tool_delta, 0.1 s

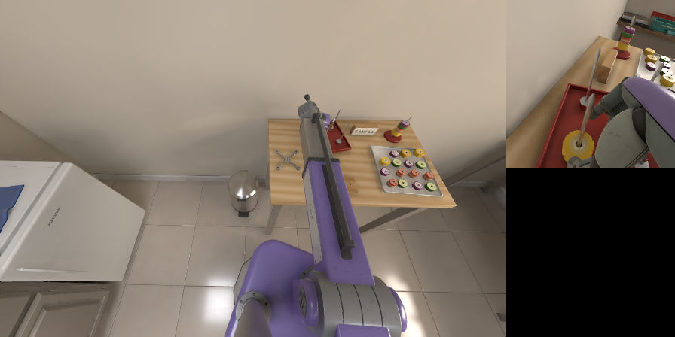R 348 717 724, 1 90 44, 100 0 -1, 31, tips 14 10 122, 16 80 123, 7 34 78, -8 30 71, -18 31 63. Base. Camera 810, 0 85 52, 100 0 0

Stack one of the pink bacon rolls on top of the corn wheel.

R518506447500500500503t501499500i500504500m500502504r499501503l501500506 B500500500
